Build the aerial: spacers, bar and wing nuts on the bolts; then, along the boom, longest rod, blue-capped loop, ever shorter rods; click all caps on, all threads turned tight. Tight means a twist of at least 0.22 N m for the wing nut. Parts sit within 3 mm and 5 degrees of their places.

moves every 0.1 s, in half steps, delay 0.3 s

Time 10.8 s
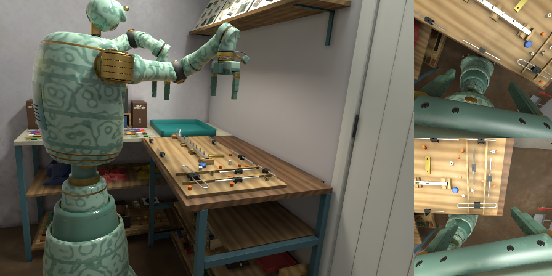C513 R517526516500600500560500420110e468505558 L447537583500600500560501420110e402466637

hold
R500504500 L500504500
R500518500e502514505 L500518500e501504496
R500536500e505530510 L500536500e502514494
R502548501e507544511 L500548500e505526498
R501554503e510554508 L502554501499500502500e509532499
R500550500499500502500e510554508 L500550500e508532501
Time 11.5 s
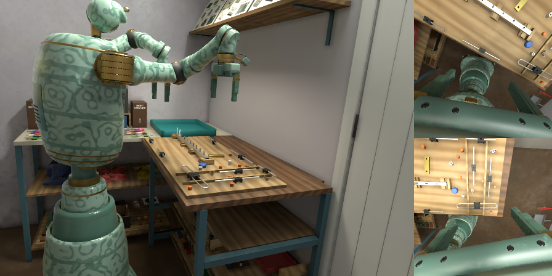C513 R517528516500600500560500420110e469506559 L447539583500600500560501420110e402466637

R499544497e512548509 L498542499e507530503
R498536499500500500500e512542509 L498536499e506528502
R498538499e511544511 L498538499e506530502
R498534499e511538511 L498536499e504528501
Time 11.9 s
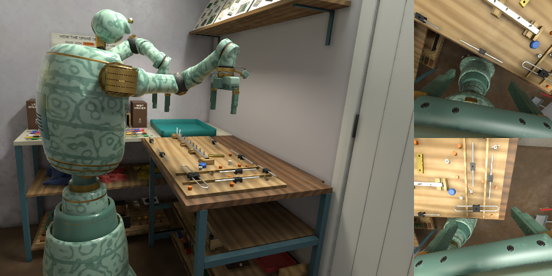C513 R518541516499600500560501420110e470517561 L447551583499600500560501420110e404473636

R497522497e512524509 L496524499501500498500e500518500
R497506497501500498500 L497506497e497502497
hold
hold
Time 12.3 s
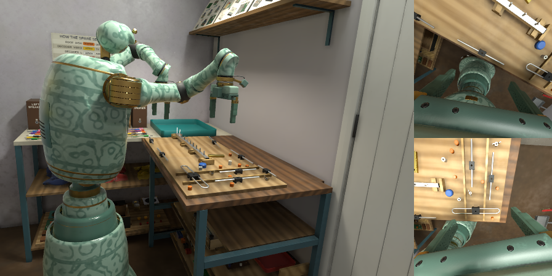C513 R518549516499600500560500420110e473527563 L447559583499600500560501420110e406479637

hold
hold
B500499498
L498498499 B501495489
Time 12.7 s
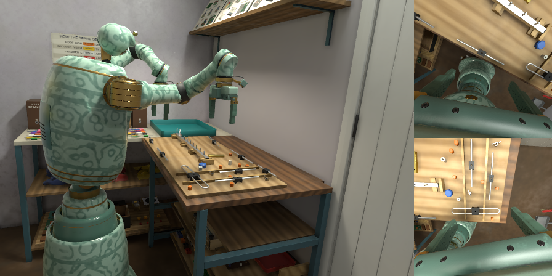C513 R517548516500600500560500420110e474528563 L447559583500600501560501420110e405480636

B501487475
B501479460
B502473447
R500500496 B502468437
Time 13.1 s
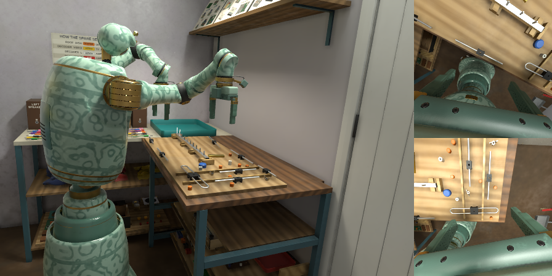C513 R518548512500600500558500419110e475528561 L449559581500600500559500419110e407480635

B502465431
B502465430
B501466432
B501469439
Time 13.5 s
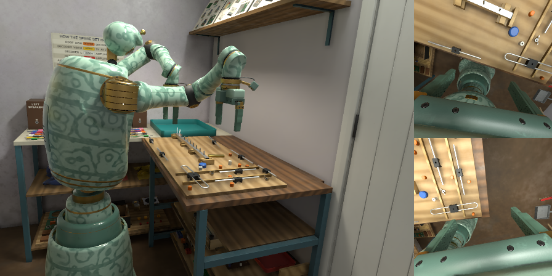C513 R520549479500600500544500410110e485528537 L464559558500600500544500410110e429480621

B502474450
B502481463
B501489479
hold
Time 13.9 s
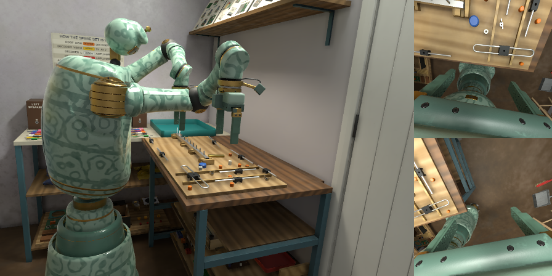C513 R516549444500600500528500404110e493528504 L475559532500600501528501404110e455480596

hold
hold
hold
hold
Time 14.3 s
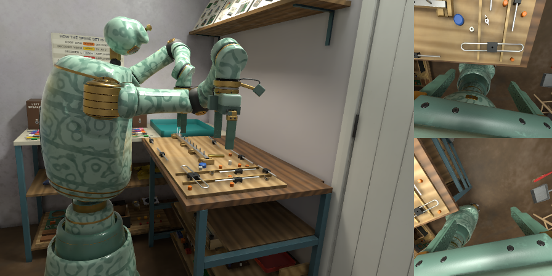C513 R513549430500600500521500402110e494528491 L478559521500600501521501402110e463480586

hold
hold
hold
hold
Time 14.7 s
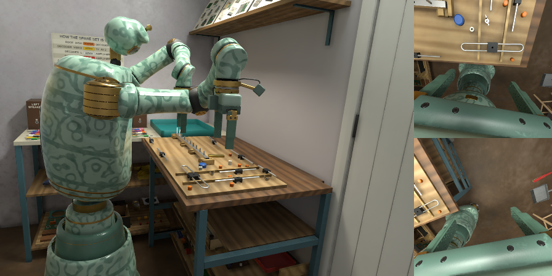C513 R513549430500600500521500402110e494528491 L478559521500600501521501402110e463480587

L510514508
L523530519500498500460
L535550531500496500460
L545564539500496500460
L554574544498494499460
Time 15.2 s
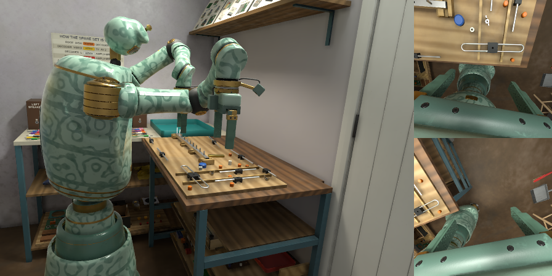C513 R513549430500600500521500402110e494528492 L479560521500600501521501402110e463481587

L557578547499494497500
L558578550501494498500
L555576547
L549568540501496498500
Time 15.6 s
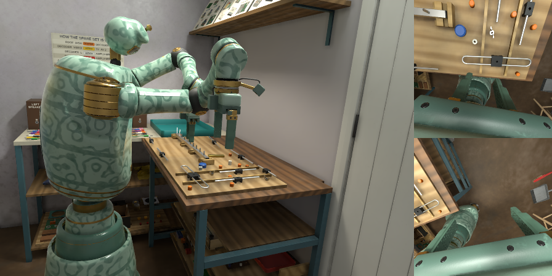C513 R513549430500600500521500402110e494528492 L488574529499600500524500403030e468490592

L542556535499496497500
L531540527
L521528519501498498500
L512514509
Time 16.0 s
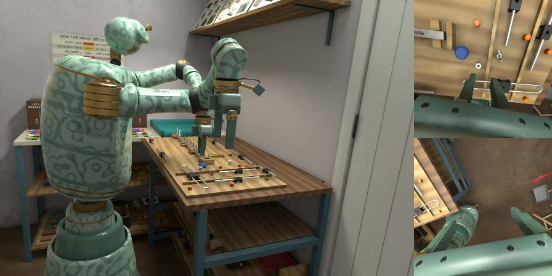C513 R513549430500600500521500402110e494528492 L500590539499600500528501404030e471503597

hold
hold
hold
hold
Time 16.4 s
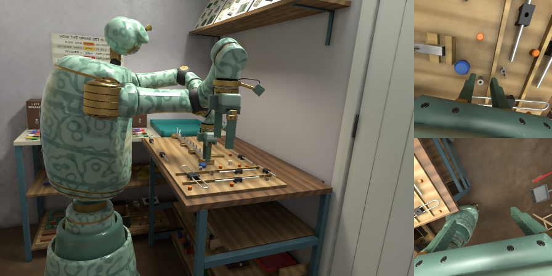C513 R513549430500600500521500402110e494528492 L505597544500600500529500404030e472509599

hold
L498498499
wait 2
L486504497
L472510494
L469520492
L475530493
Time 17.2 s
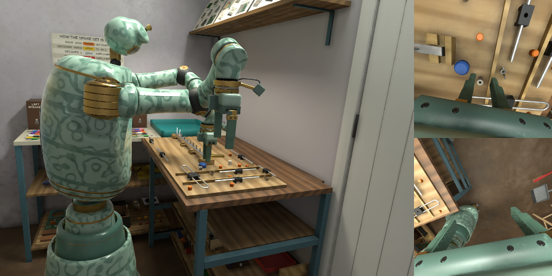C513 R513549430500600500521500402110e494528492 L505597544500600500529500404030e472509599

L485530494499500502500
L492524499
L497516501
L498508499
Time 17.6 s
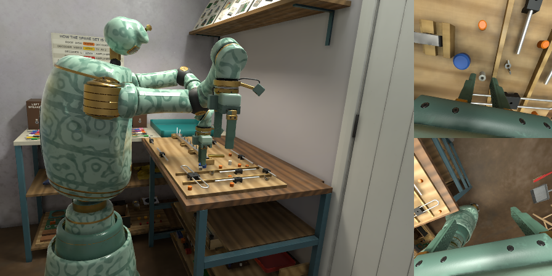C513 R513549430500600500521500402110e494528492 L499601542500600500529500404030e473510598

hold
hold
L500500500500500500470
hold
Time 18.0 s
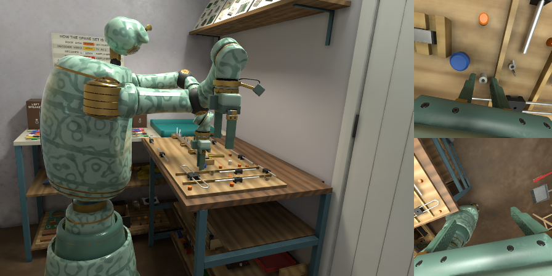C513 R513549430500600500521500402110e494528492 L499605542499600500529500404030e473513598

hold
hold
hold
hold
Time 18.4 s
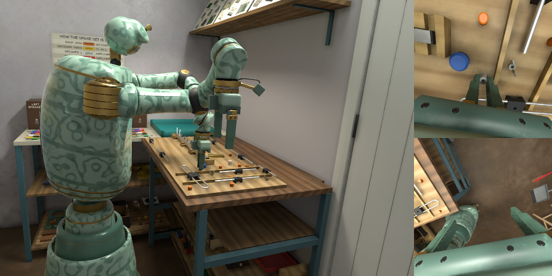C513 R513549430500600500521500402110e494528492 L499606542499600500529500404014e474513598

L500478500
L498456506
L493438525
L486434548500498500500
L481450574
L476468598502498501500
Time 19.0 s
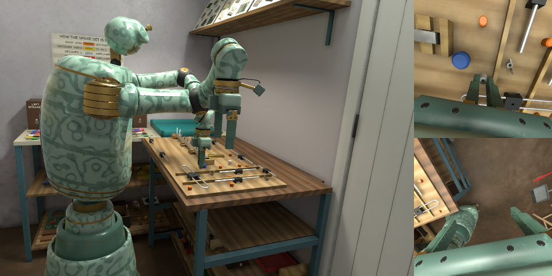C513 R513549430500600500521500402110e494528492 L499601542500600500529500404014e472510599

L474480608
L471484609502498501500
L471486611
L471486611502498501500e412520580
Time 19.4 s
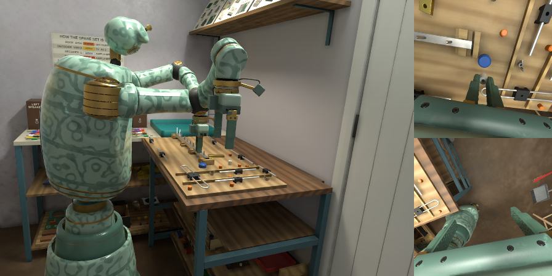C513 R513549430500600500521500402110e494528492 L495590557500600500531500405014e462503613

L473486612e408528572
L473486612502498501500e406530563
L473486610502496501500e406538556
L471486611e409540542
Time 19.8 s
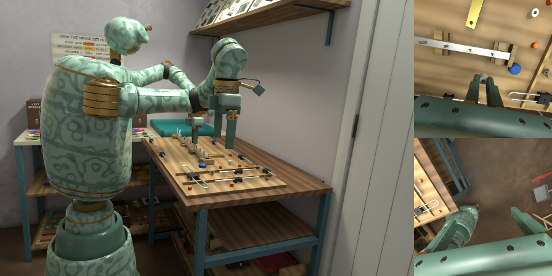C513 R513549430500600500521500402110e494528492 L489587580500600499532499405014e445505631

L471486611
L473486612502498501500
L471486611
L471486611502498501500
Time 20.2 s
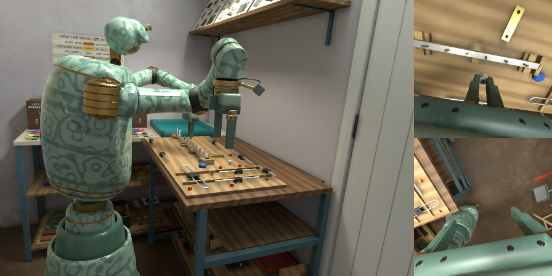C513 R513549430500600500521500402110e494528492 L483584604500600499533499406014e424512643

L471486611502496501500
L473486612
L473488612
L471494611504498501500
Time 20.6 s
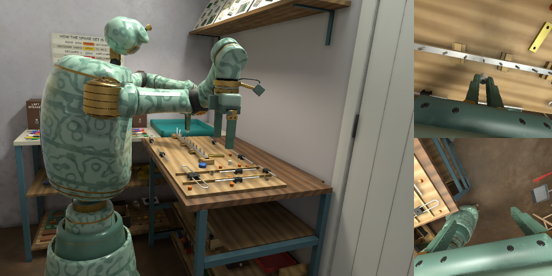C513 R513549430500600500521500402110e494528492 L477581627500600499534499406014e407519647

L471500609
L473508605502498501500
L476516591
L480518576503498499500
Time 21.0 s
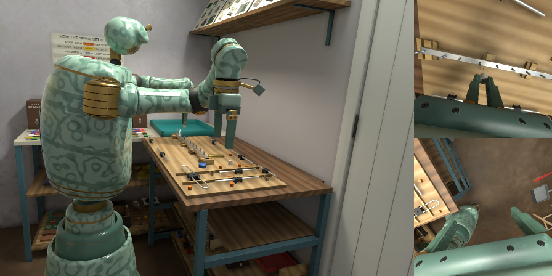C513 R513549430500600500521500402110e494528492 L471578651500600499536499407014e399523647

L483516556
L487512540502498501500
L494506521
L499502508
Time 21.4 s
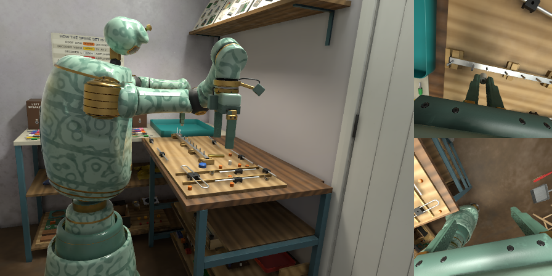C513 R513549430500600500521500402110e494528492 L466581670500600499537499407014e397524647

hold
hold
L498500499
L497502497
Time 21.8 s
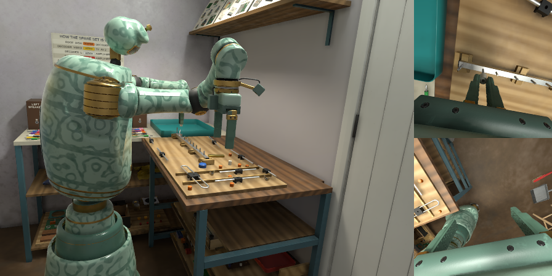C513 R513549430500600500521500402110e494528492 L465583676500600500537500407014e398524647

L495506496
L493508495
L493508495
L493508495
L494508498
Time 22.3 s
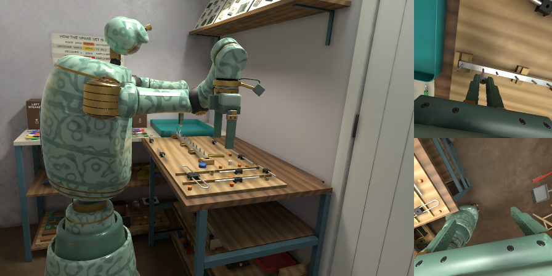C513 R513549430500600500521500402110e494528492 L464584675500600500538500407014e398524647

L496510499
L498510499
L500510500
L500510500
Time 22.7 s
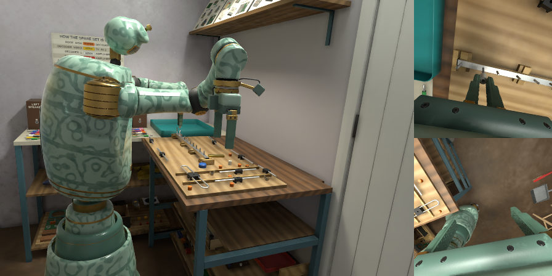C513 R513549430500600500521500402110e494528492 L463586675500600500537500407014e396525647

L499510497
L499510497
L498508499
L500508500
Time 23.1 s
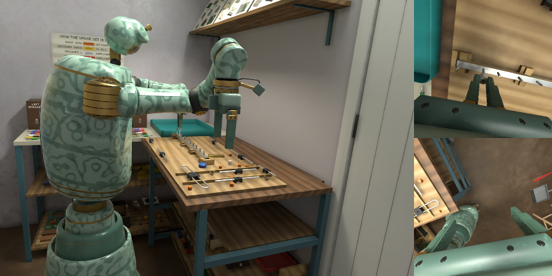C513 R513549430500600500521500402110e494528492 L463588675500600500538500407014e396525647

L500510500
L500510500
L498510499
L498510499
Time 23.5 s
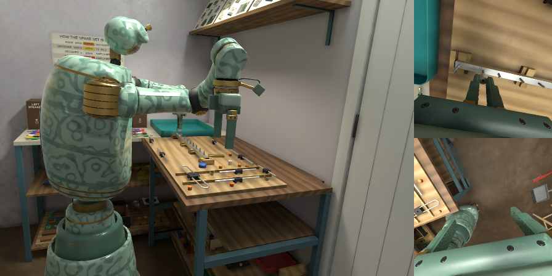C513 R513549430500600500521500402110e494528492 L463591674500600500538500407014e397526647

L498510499
L500510500
L500510500
L498510499
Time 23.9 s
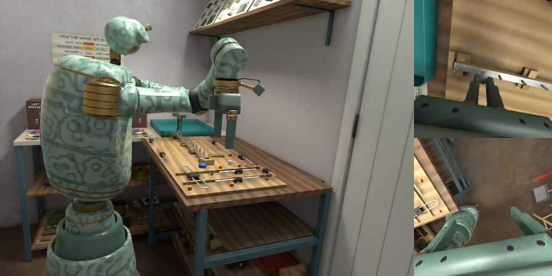C513 R513549430500600500521500402110e494528492 L463593674500600500538500407014e397526647

L498510499
L500510500
L500510500
L498508499
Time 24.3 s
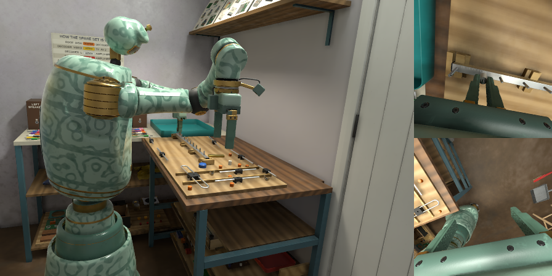C513 R513549430500600500521500402110e494528492 L463595675500600500538500407014e397526647

L498504499
hold
hold
L500500500
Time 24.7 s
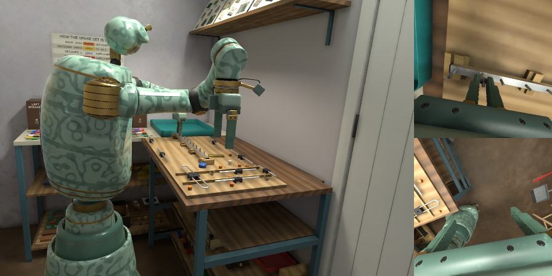C513 R513549430500600500521500402110e494528492 L463598675500600500538500407014e398526647

hold
hold
hold
L498502499500500500511
hold
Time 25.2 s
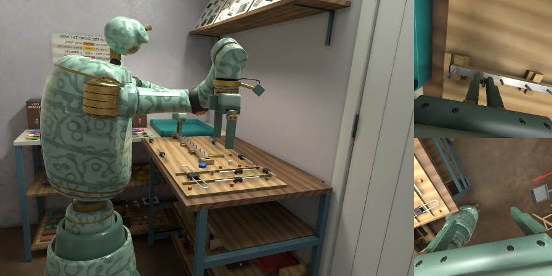C513 R513549430500600500521500402110e494528492 L463598675500600500538500407014e398526647

hold
L500498500
L500490500
L498474499
L503458493500500500505
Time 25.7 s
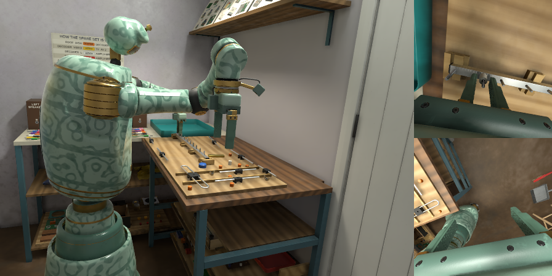C513 R513549430500600500521500402110e494528492 L463598675500600500538500407025e398526647

L516444476
L532446456500502500500
L548466435
L559486418
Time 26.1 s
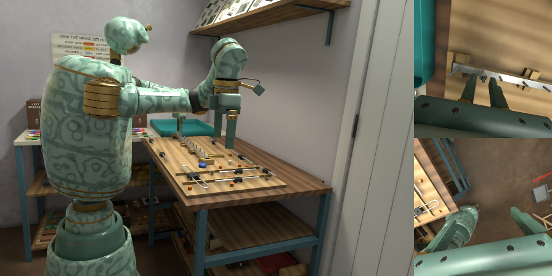C513 R513549430500600500521500402110e494528492 L463593674500600500538500407027e397526647

L561494412498502499500
L563494413498504499500
L563496413e562478494
L561496412e568478490
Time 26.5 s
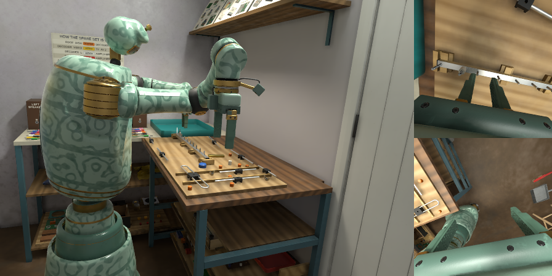C513 R513549430500600500521500402110e494528492 L471586664500600500537500407030e402523647

L561494412498502499500e568476485
L561494412e569480481
L561494414500502500500
L562496415500504500500
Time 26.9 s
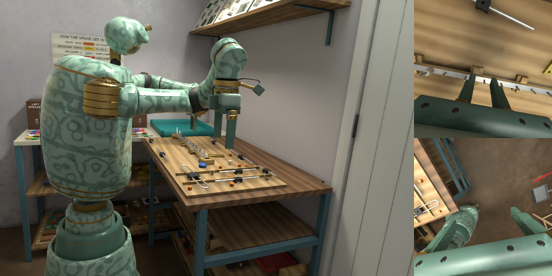C513 R513549430500600500521500402110e494528492 L487585642500600500535500406030e415519646

L563494413
L561494412
L561494414499502497500
L563496413
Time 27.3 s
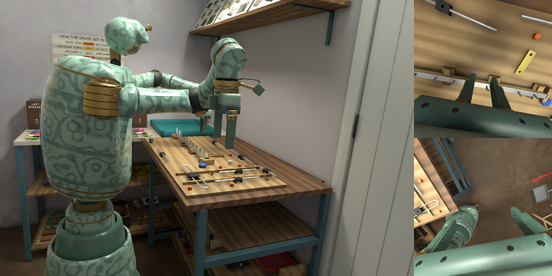C513 R513549430500600500521500402110e494528492 L501584624499600500533501406030e432515641

L563496413
L561500414500502500500
L560510416500504500500e567504431
L559522418e562510427
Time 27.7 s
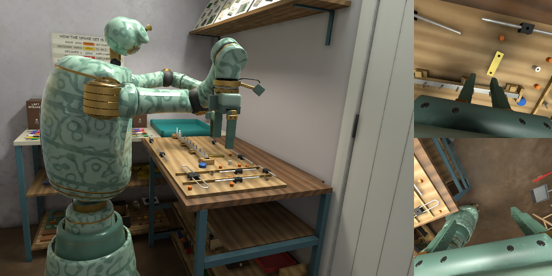C513 R513549430500600500521500402110e494528492 L514583605500600500532500405030e449513631

L555532423499502497500
L550540431
L540542445
L531538458501502498500
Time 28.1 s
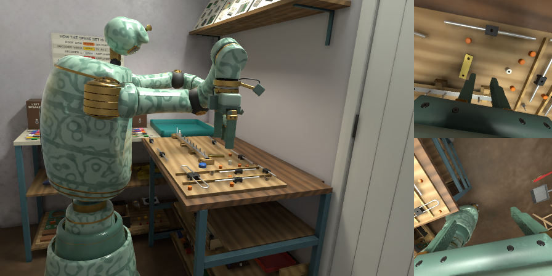C513 R513549430500600500521500402110e494528492 L528585587499600500531500405030e464514615

L521530472
L513520482
L507510492
hold
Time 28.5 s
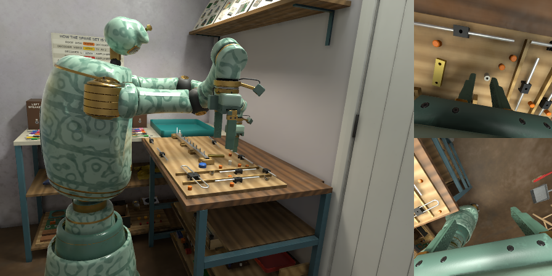C513 R513549430500600500521500402110e494528492 L536593575499600500530500405030e473522602

hold
L497498501
hold
L494502500
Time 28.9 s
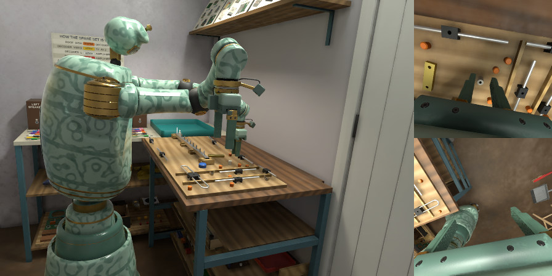C513 R513549430500600500521500402110e494528492 L539597571500600500529500404030e475524598

L481508495
L471516493
L471530493
L479538494
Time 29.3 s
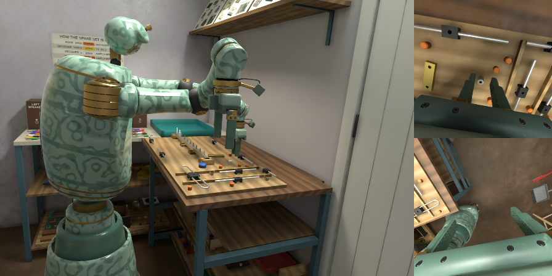C513 R513549430500600500521500402110e494528492 L539597571500600500529500404030e474524599

L491534496
L496524499
L499514497
L500506500
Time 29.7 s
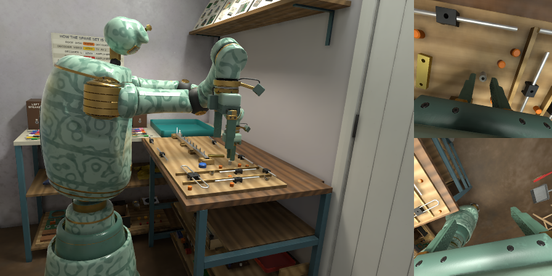C513 R513549430500600500521500402110e494528492 L533603570500600500530500404030e473526602

L500502500
hold
hold
L500498500500500500470
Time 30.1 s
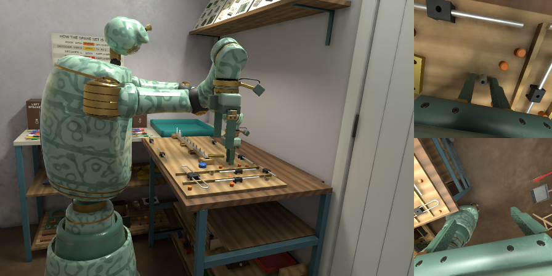C513 R513549430500600500521500402110e494528492 L533607570500600500529500404030e473528602

hold
L498498499
hold
hold
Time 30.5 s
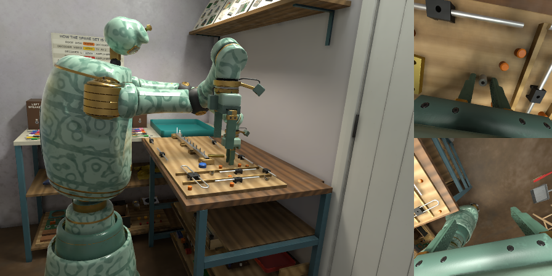C513 R513549430500600500521500402110e494528492 L533607570500600500529500404029e473528602

hold
L499480502
L497460503
L487442517e486458525
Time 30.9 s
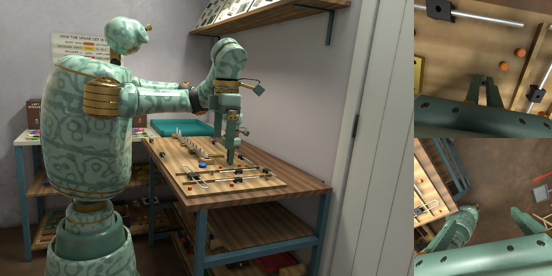C513 R513549430500600500521500402110e494528492 L533607570500600500529500404014e473528602

L478434535e477450538
L465446559
L451466580499498502500
L444480590
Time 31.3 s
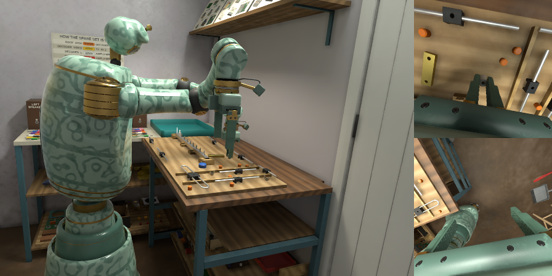C513 R513549430500600500521500402110e494528492 L532600571500600500529500404014e472523605

L444486592499498502500
L442486591
L442486591502498501500
L443486594
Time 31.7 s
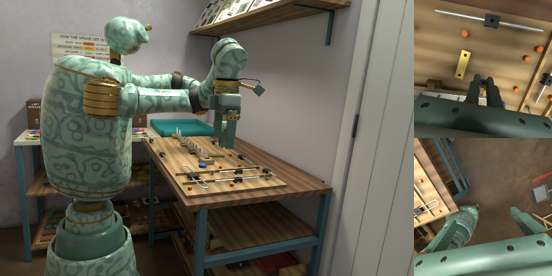C513 R513549430500600500521500402110e494528492 L523591586501600500530500405014e461516619

L443486594501498503500
L444486592
L444488592500498500500e426498538
L442488591500498500500e425502534
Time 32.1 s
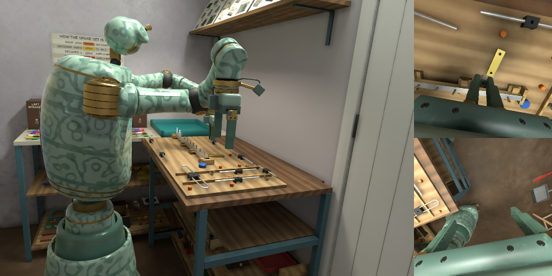C513 R513549430500600500521500402110e494528492 L509588608501600500532500405014e446516633

L442486591
L444486592501498503500
L444486592
L444486592502498501500
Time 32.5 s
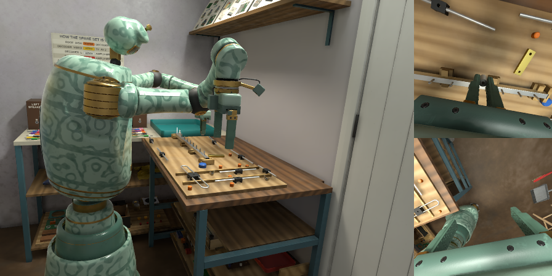C513 R513549430500600500521500402110e494528492 L497585628501600499533499406014e429516642

L444486592502496501500
L444486592
L444488592
L444490592502498501500
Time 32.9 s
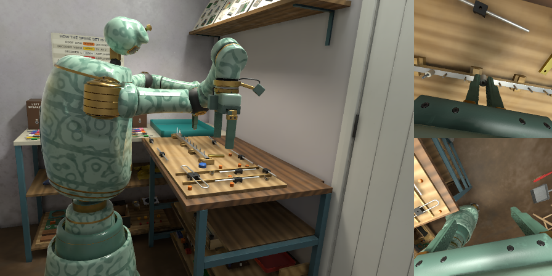C513 R513549430500600500521500402110e494528492 L485582647500600499534499406014e414519646

L444496590
L445504588502498501500
L447510585
L455514573502498501500
